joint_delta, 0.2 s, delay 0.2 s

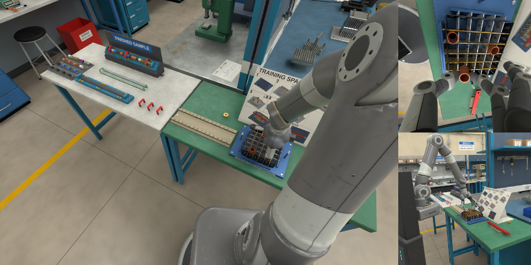R joints 17 17 8 134 -40 28 36, 462 -121 110, 12 -21 -97, 91 -37 19, 18, tips 0 -22 175, 30 94 176, 0 19 177, -30 97 176. Torso joints 816. Base. Camera 12 163 816, 58 5 -81, 9 -100 0

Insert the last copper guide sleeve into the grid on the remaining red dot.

R496503496501494497507486t500509496i500500500m500485495r500500500 B500500500
